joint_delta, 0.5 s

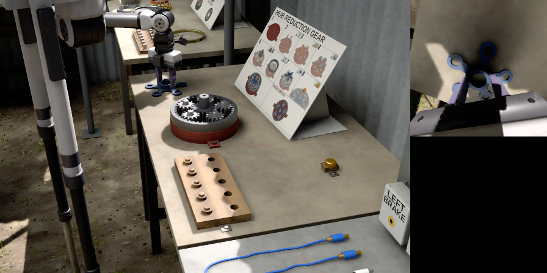R joints -94 79 98 136 103 92 111, 539 141 20, 0 0 -100, 46 -89 0, 46. Torso joints 680. Base. Camera -103 -1331 726, 41 76 -50, 88 -48 -1

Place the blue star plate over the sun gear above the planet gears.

R513542393512394544484490 B500500500
